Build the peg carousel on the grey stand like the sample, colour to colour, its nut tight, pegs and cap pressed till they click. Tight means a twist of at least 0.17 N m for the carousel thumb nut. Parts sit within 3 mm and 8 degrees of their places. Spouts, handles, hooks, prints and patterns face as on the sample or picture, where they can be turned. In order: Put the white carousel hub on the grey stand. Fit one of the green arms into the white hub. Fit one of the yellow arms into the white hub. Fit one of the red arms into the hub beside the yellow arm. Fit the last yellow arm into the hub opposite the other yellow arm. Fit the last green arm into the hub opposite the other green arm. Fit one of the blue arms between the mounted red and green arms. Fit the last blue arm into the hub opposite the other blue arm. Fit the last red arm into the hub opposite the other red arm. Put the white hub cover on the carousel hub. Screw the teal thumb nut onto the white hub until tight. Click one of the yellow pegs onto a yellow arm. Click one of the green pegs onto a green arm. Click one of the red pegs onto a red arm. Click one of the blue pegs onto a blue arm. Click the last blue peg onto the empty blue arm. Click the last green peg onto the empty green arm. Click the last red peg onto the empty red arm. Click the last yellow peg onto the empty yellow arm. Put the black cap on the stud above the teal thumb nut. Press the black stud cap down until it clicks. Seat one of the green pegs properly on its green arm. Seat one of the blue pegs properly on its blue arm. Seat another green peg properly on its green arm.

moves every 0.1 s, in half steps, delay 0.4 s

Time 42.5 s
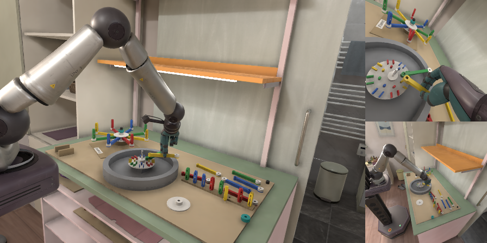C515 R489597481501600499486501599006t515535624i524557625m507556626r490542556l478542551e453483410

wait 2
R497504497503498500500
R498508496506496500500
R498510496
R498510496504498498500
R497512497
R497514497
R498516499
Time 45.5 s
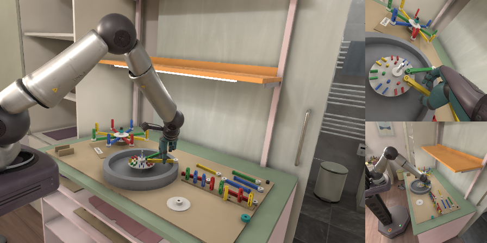C515 R489602481501600502484498599028t515525624i524568625m507568625r490540562l478540558e457487408

R642490451486556501500
R651512447485560503500
R648536448487560502500e532556546
R624558457489550504500
R593574469492538501500
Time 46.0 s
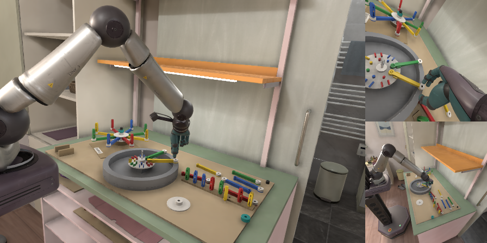C515 R503593476500600497503503600028t515525624i524568625m507568625r490540565l479539559e453483408

R557570480494524500500
R525554490
R507530495
hold
R498504499
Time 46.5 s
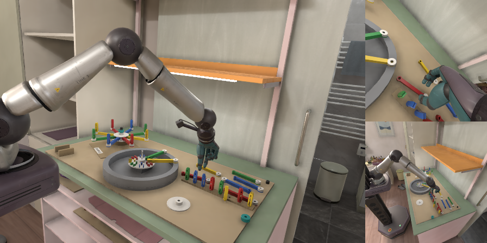C515 R530602467495599490538512592028t515525624i524568625m507568625r490540566l479539560e460494416

hold
hold
hold
hold
hold
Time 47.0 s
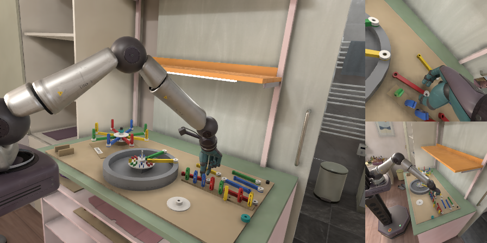C515 R532608466495599489542512590028t515525624i524568625m507568625r490540566l479539560e463499417

hold
hold
R497498500
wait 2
R496508499t500504500i500495500m500495500
R496518499
R496524499i500495500m500495500
R498522499t500504500i500495500m500495500
R498514499i500495500m500495500
R500508497t499503500i500495500m500495500
R498504499t499503500i500494500m500495500
Rt500504500i500494500m500495500
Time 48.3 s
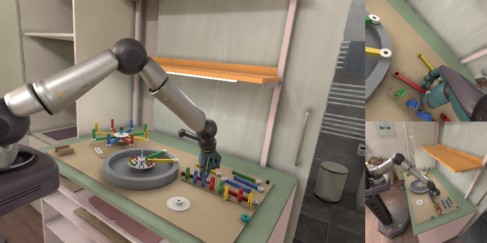C515 R532611466495599489541512590020t516529624i524564625m507564625r490540566l479539560e464500417

Rt500504500i500494500m500495500
Rt500504499i499498499m499498499
Rt501510497i499496498m499496498r500501498l500500498
Rt502516494i498494496m499494496r500500497
R498494499i498493497l500500497
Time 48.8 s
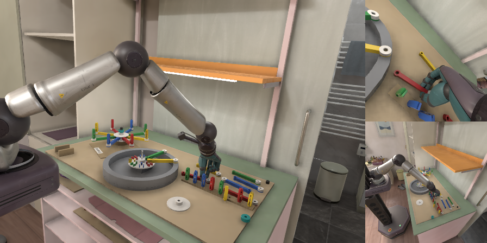C515 R532613466495599489542512590009t515532624i524557626m507557626r490540566l479539560e464501417

R498486499t502516495i498491497m499492496r500500497
R498464499r500500497l501501498
R497434497t501514496l501501498
R487412497500502500500t501515495r500500497l501501498
R467402495500504500500
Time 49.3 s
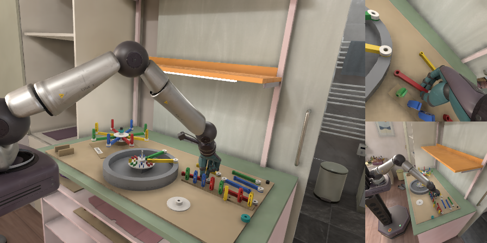C515 R532613466495599489542512590007t515535624i523556625m506556625r490540563l479540557e464501417

R434418491500508500500r500501497l500500498
R400444485501514498500
R369472480503518500500r500501498l500500498
R351490477502520501500
R352502479502520501500
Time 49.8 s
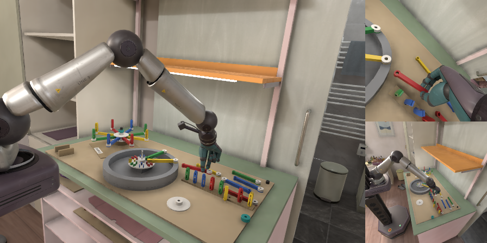C515 R530601465495599489542512590006t515534624i523556626m505556625r490540560l479541554e459493416

R365510479500518500500r499501499l500501499
R394518483500514500500
R430522487500510500500
R462518492
R484512497
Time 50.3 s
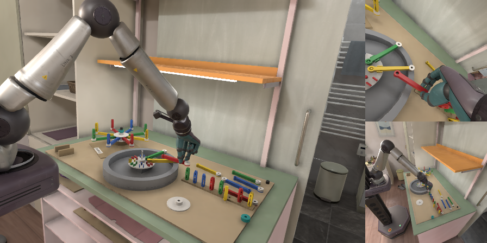C515 R505594462494599491553511584006t515534624i523556626m505556625r491541557l479541552e444476411

hold
hold
hold
hold
hold
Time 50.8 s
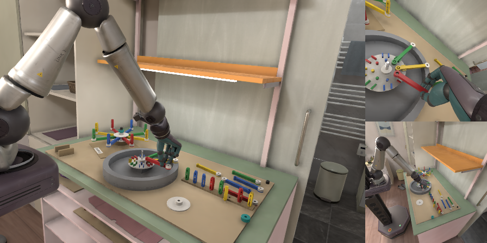C515 R491597460494599492559510580006t515534624i523556626m505556625r490542556l478542551e440472407

hold
hold
hold
R500500497
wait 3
R498504499503500500500
R498508499504502498500
R500510497
R500508497
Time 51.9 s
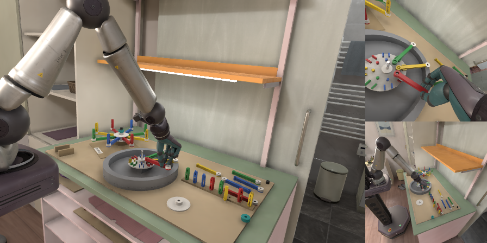C515 R491598460494599492559510580006t515534624i523556626m505556625r490542556l478542551e440472407

R500510497
R497512500
R498516499
R498516499
hold
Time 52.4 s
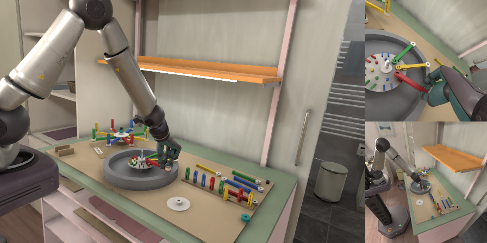C515 R491599460494600493560509580006t515534624i523556626m505556625r490542556l478542551e443473404

hold
hold
hold
Rt500508498i499495499m500496499
Rt501500500i500499500m500499500
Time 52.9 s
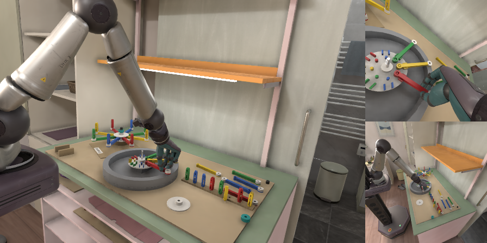C515 R491602460494600494559509580006t514534624i523556626m505556625r490542556l478542551e446475403

Rt500498500i500502500m500502500
Rt500496500i500504500m500504500
Rt500491499i501515500m500512499r500499502l500499501
Rt500490500i500512500m500511500l500498504
Rt500495500i500508499r500499506l500499503
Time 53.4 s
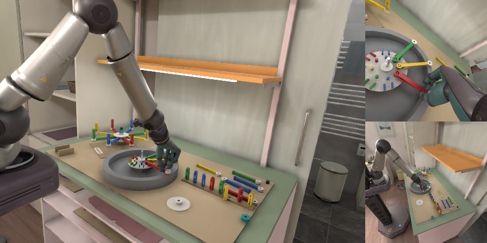C515 R491602460494600494560509580008t514533624i524556626m506556626r490542556l478542551e446475403

Rm501503500r500499504l501499506
R498496499t501502500
R498490499r500500502l501499504
R506480502r500500502
R521468510501502498500r500500502e471488528
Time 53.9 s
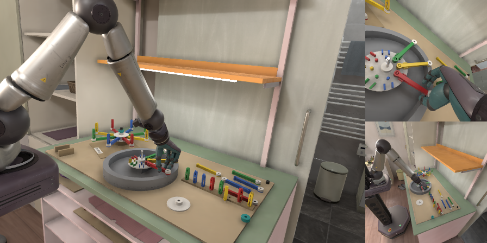C515 R491602460494600494559509580030t514523624i524569626m506568625r490541559l478540554e447475403

R549466526503502497500r500500502e475496547
R582474546504504495500r500500502
R610488563505506497500r500500502
R630496572505508497500
R641504579504508495500
